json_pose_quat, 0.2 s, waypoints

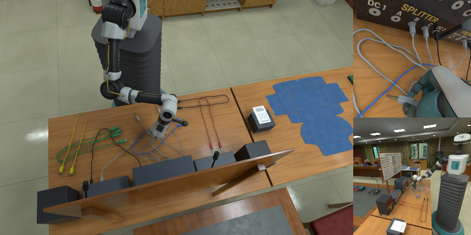R 320 -478 80, -10 34 -93, -19 -93 -32, 2, tips 17 35 124, 16 59 125, 7 45 63, -10 43 56, -22 41 51. Base. Camera 441 -945 1231, -5 45 -89, 96 27 8
{"arm": {"position": [0.320, -0.478, 0.080], "rotation": [0.169, -0.980, 0.084, 0.066], "gripper": 0.002, "thumb": [0.017, 0.035, 0.124], "index": [0.016, 0.059, 0.125], "middle": [0.007, 0.045, 0.063], "ring": [-0.010, 0.043, 0.056], "little": [-0.022, 0.041, 0.051]}, "base": [0.000, 0.000, 0.000]}

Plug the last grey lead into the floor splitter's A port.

{"arm": {"position": [0.326, -0.484, 0.080], "rotation": [0.120, -0.980, 0.157, 0.030], "gripper": 0.000, "thumb": [0.018, 0.043, 0.121], "index": [0.017, 0.050, 0.122], "ring": [-0.010, 0.042, 0.056]}}
